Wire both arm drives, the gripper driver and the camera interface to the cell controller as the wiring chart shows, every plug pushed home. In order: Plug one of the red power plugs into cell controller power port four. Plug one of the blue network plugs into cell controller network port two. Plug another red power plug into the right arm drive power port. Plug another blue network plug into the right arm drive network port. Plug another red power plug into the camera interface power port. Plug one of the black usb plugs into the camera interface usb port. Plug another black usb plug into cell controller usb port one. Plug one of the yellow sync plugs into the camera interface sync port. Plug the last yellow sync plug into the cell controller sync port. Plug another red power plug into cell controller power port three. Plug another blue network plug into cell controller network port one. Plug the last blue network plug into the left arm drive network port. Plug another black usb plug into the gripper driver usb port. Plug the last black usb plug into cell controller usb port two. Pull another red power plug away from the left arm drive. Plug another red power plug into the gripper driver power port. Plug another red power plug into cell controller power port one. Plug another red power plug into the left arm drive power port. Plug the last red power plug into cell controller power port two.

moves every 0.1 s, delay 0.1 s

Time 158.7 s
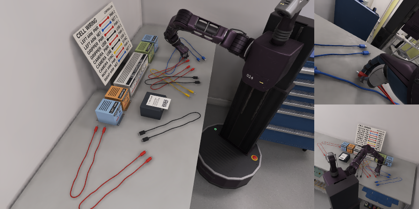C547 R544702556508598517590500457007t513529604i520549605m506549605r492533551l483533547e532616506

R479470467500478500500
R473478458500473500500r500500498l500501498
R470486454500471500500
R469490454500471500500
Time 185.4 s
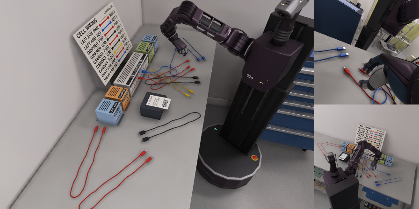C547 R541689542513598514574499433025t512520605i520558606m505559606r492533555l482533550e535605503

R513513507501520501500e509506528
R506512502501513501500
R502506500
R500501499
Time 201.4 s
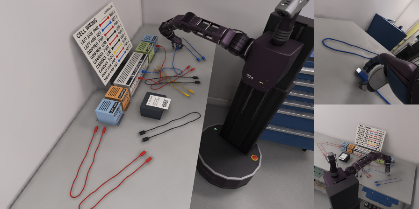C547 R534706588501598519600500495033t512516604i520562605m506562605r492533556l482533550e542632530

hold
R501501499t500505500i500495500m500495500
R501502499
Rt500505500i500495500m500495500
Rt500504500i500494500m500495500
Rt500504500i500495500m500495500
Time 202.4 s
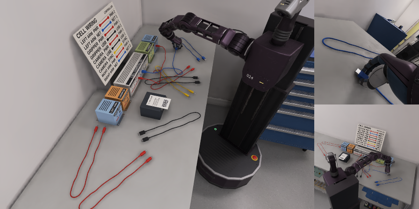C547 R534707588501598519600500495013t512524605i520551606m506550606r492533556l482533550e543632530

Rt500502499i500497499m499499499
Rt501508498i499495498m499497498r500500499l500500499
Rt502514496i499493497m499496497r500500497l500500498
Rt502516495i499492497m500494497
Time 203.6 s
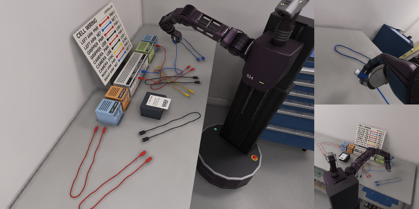C547 R530693587495598518597501525010t512526604i521549605m506548605r492533550l482533545e539616520

R486493497500472500500r500501498l500501499
R486494497500473500500
R487494497501473500500
R487494497501472500500
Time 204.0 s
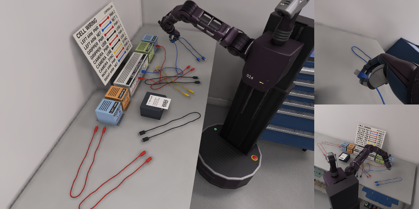C547 R524691586489598514580500559010t512526604i521549605m506548605r492534548l482534544e538609515

R487495497500472500500i498492498r500501499l500501499
R486496497500473500500
R485500498500474500500
R482506500500474500500
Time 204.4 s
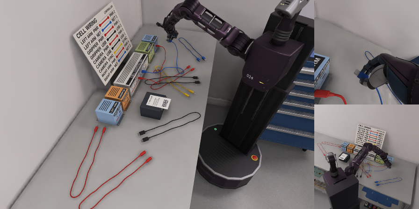C547 R518689585484598510552500585010t512525604i521548606m506548605r492535547l482535543e539605513

R482513501500478500500i498492497r499501499
R484517503500485500500
R489515503500492500500
R495509501
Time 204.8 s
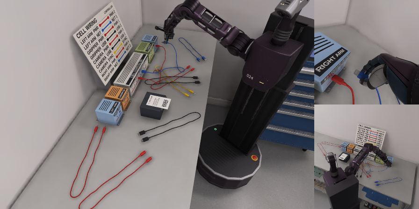C547 R511695586483598505528500596010t512525604i521548606m506548605r491536547l482535543e539609516

hold
hold
hold
hold
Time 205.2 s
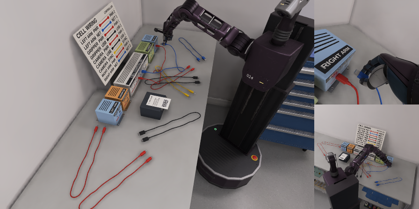C547 R510696586483598505527500596010t512525604i521548606m506548605r491536547l482535543e539610516

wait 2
R496500501501499501500
R492501503502499502500
R490502505
R491502504502500501500t503515496r500501500
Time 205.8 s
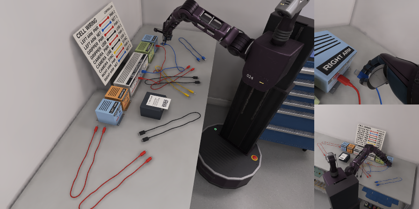C547 R508697587481598506526499597010t512525604i521548606m506548605r491536547l482535543e538612517

R492501503501500501500
R492500502
R493499501
R495499501
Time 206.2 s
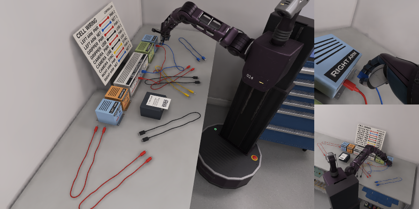C547 R504697588480598507526499597010t512525605i521548606m506548605r491536547l482535543e538614518

R496499500
R497500500
R497499500
R497499500
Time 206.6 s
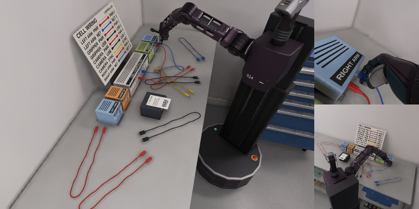C547 R503697589480598507526499597010t512525605i521548606m506548605r491536547l482535543e538615518

R498499499
hold
hold
Rt505522492i497488495m499491496
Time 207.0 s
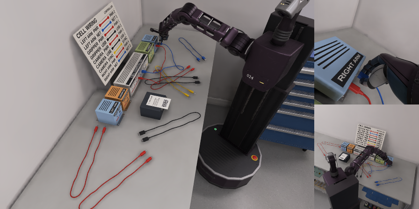C547 R502697589480598507526499597010t512526605i520548606m506548605r491536547l482535543e538615519

R499499499t506528488i496485493m499488494
R497499499t506528487
R495499499t506529487i498484493m498487494
R493499500i499485494
R493500500
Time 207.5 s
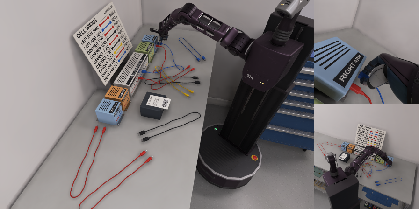C547 R502697589481598507526498596009t512526604i521548606m505548605r491536547l482535543e538616519

R491500499i495484493
R491500499
R490500500
R490500500
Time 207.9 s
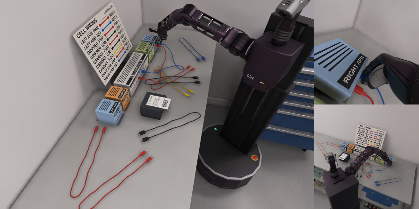C547 R500697589481598507526498596009t509527604i514549606m502548605r491536547l482535543e538618520

R490501500
hold
hold
R494500498
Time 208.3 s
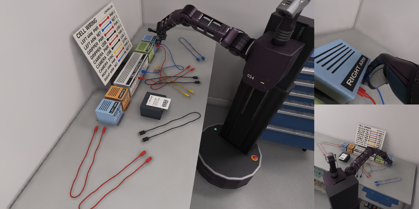C547 R499697590481598507526498596009t508527604i514549605m502548605r491536547l482535543e538618520

hold
R496500498
R498500498500499501500
R500499499
R503499499500499501500
R503499499
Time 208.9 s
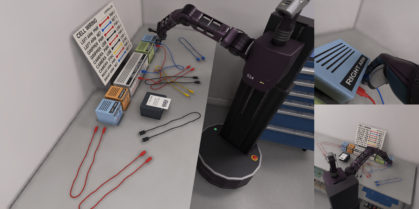C547 R499697589480598507525499597009t509527604i514549605m502548605r491536547l482535543e538617520

Rt507528488m502487493
R502499498
hold
R501499499
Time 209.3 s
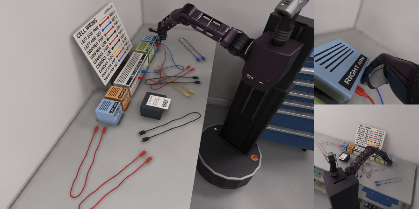C547 R500697589480598507525499597009t511526604i515548605m506548605r491536547l482535543e538616519

Rt504528488
hold
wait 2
R501499500
hold
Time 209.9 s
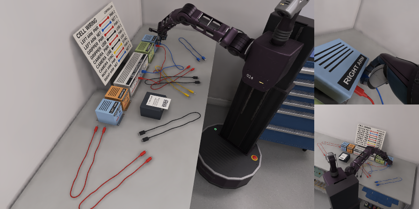C547 R500697590480598507525499597009t511526604i515548605m506548605r491536547l482535543e538616520

hold
R501499499m498486492
Rt503522492i502488496m498489495
R501498499t501508498i501496498m499496498
Rt500499500i499501500m501501500
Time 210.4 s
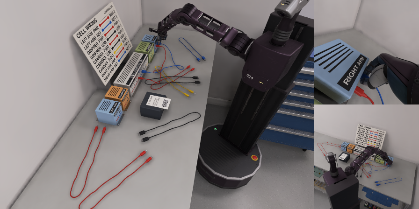C547 R500697590480598507525499597010t511526604i517548606m505548606r491536547l482535543e538616520

R501497499t500497500i498503500m501503500
R501494499t500495500i498505500m501505500
R503489498t501496500i501507500m500507500r500499503l500500501
R505484498t502498500l500498504
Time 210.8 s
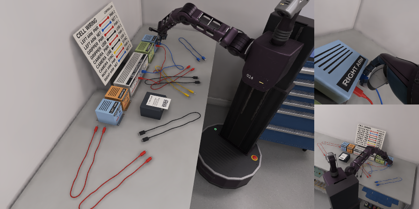C547 R500695590480598507525499597019t511521605i515552606m506553606r491536547l482535543e539615519

R508481497t502501500i503504500r500498506l500499503
R510481496t501502500r500500504
R508488496m499500500l501499503
Ri502500500r500500502
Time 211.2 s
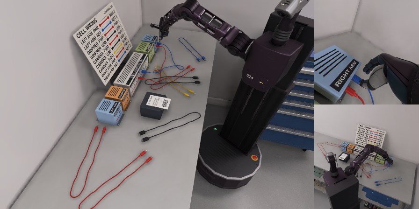C547 R503689589480598507525499597022t512522605i518556606m506556606r491535553l482534547e540608517

hold
Rl500500502
Rr500500501
R501499499
R502499498t500498500i500502500m500502500r500499501
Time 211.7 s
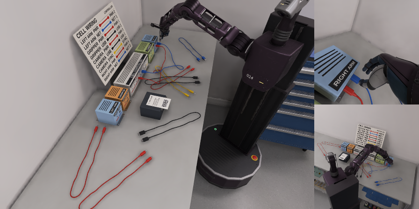C547 R503689589480598507525499597022t512522605i520556606m505556606r492535554l482533550e540608517

R504499493500506499500
R508499486500513499500
R513498477500521500500
R518497469500526500500e491494478
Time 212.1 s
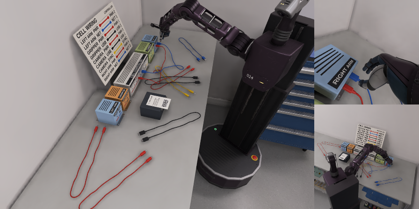C547 R506689586481598509536499593025t512520605i520558606m505558606r492534555l482533550e538607512

R521497465500529500500e491494476
R523497464500530500500
R523498464500530500500
R522498464500530499500
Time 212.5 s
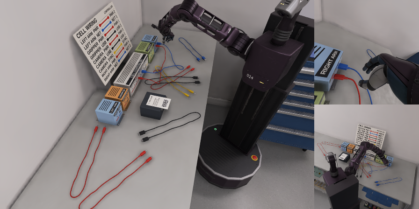C547 R514688573485598516569499572025t512520605i520558606m505558606r492534555l482533550e535605502

R522498464499530499500
R522498464499530500500
R523499463499531500500
R522499463500531500500
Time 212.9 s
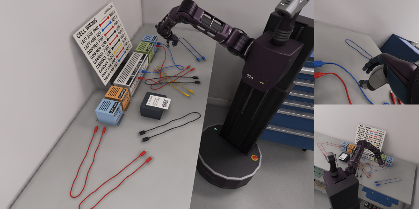C547 R523687559493598520592499539025t512520605i520558606m505558606r492534555l482533550e534603495

R522501464500530500500
R522501465500530500500
R522502465499530499500e502496499
R522502465499531500500
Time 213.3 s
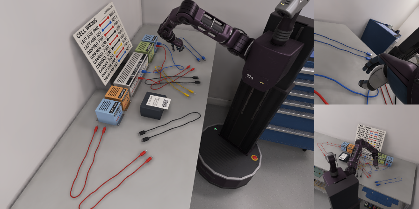C547 R532688546501598522600499498025t512520605i520558606m505558606r492534555l482533550e534601491

R522502465499530500500
R522502466500530500500
R521504467499530500500
R519506471499528501500
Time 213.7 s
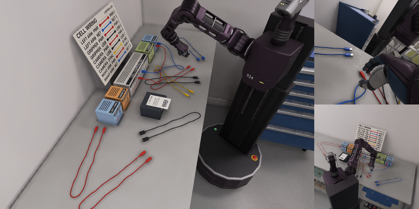C547 R541689532510598520591499458025t512520605i520558606m505558606r492534555l482533550e535599490

R513511481499523501500
R507513490499517502500
R502510497499510501500
R501504499
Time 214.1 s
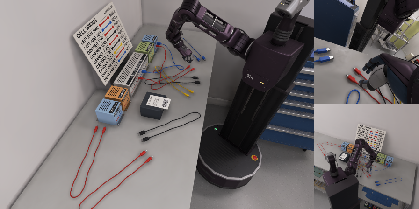C547 R546693525513598515575500434025t512520605i520558606m505558606r492534555l482533550e535600494

R501500499
hold
hold
hold
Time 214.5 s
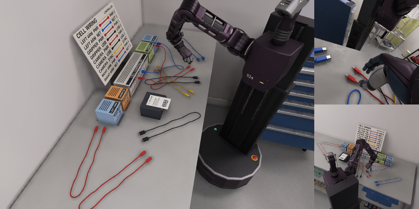C547 R546694525513598514574500433025t512520605i520558606m505558606r492534555l482533550e535600494

R503506503
R506512506
R509517508500500501500
R508518508
R507518506
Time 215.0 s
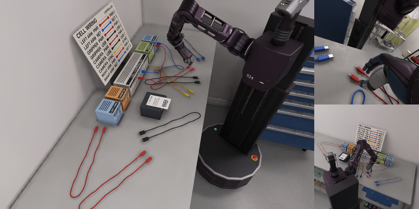C547 R548699528513598514574500433025t512520605i520558606m505558606r492534555l482533550e534604498

R504517503
R502514501
R501511499
R501506499
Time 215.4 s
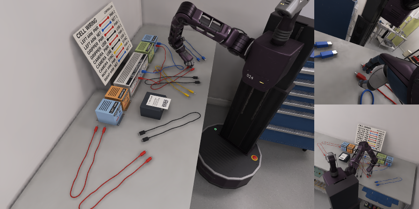C547 R549705530513598514574500433025t512520605i520558606m505558606r492534555l482533550e533608501

hold
hold
R500501499t501506500i500494500m500494500
R500502499
Rt500506500i500494500m500494500
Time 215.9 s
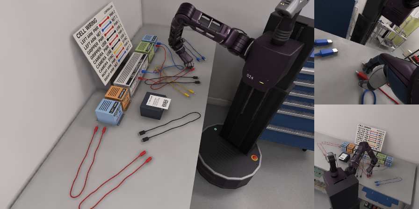C547 R549706529513598514574500433020t512522605i520556606m505555606r492534555l482533550e533609501

Rt500505500i500494500m500495500
Rt500505500i500494500m500495500
Rt500505500i500494500m500495500
Rt500503499i500497499m500499499
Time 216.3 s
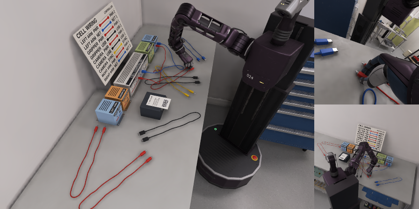C547 R549707529513598514574500433009t513527605i520549606m505549606r492534555l482533550e533609501

Rt501509497i499496498m500497498r500500499l500500499
Rt501514495i498494497m500495497r500500497l501500498
Rt501515495
R501500499i499492497m499493497l501501498
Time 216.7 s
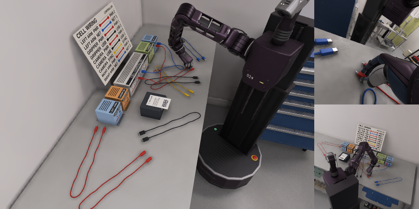C547 R549707529513598514574500433008t513529605i520549606m506549605r492534554l482533549e533609501

Rr500500498l501500498
Rt502514495r500500498
Rr500500498l500500498
R501498499
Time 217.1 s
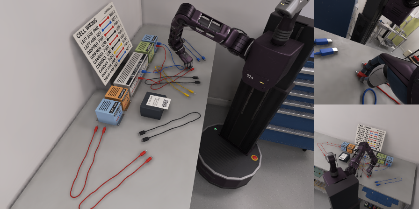C547 R549707529513598514574500433007t513528605i521548605m505548605r492534551l483533546e533609501

R501487499500499500500r500500498l500500498
R499475500500497500500e506482492
R494467501499489500500
R488467504500481500500r500501498l500501499
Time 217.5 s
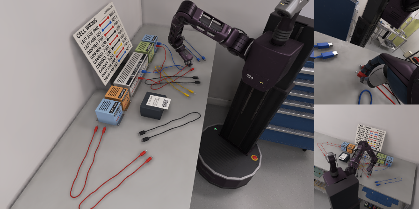C547 R548699530512598514578500437007t513529604i521548605m505548605r492533549l482533544e535603498

R482475506500474500500
R478484506500472500500
R477490506500471500500
R478492507500471500500
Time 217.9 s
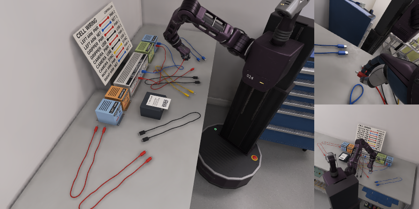C547 R540691532505598517595500470007t513529604i521548605m505548605r492534548l482534544e535600490

R478492507500471500500
R478492507500471500500
R478492507501471500500
R478494507501471501500
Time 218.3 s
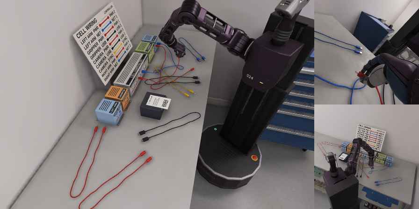C547 R531688535499598518600500509007t513529604i521548605m505548605r492534548l482534544e535599484

R477496507500471501500
R478497507500471501500
R478498508500471500500
R478499507500471500500e501498498
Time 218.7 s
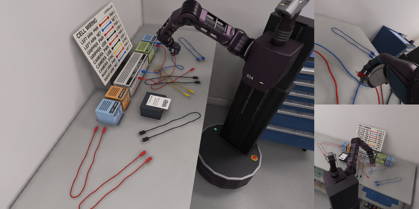C547 R521687538491598516588500548007t513529604i521548605m505548605r492534548l482534544e535598480

R478500507500471501500
R478501507500471501500
R478501508500471501500
R477502508500471501500
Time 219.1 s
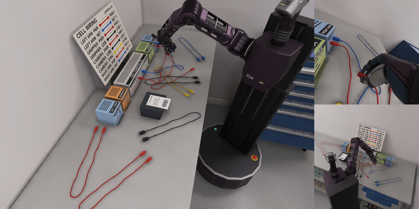C547 R512688541486598511562500578007t513529604i521548605m505548605r492534548l482534544e535598480

R476507508500472501500
R476513508501474500500
R479518507501480500500
R484519506500487500500
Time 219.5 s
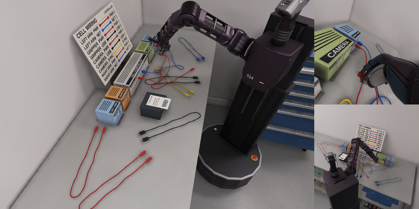C547 R502692543483598506532500595007t513529604i521548605m505548605r492534548l482534544e533601482

R492513503
R498505501500498501500
hold
hold
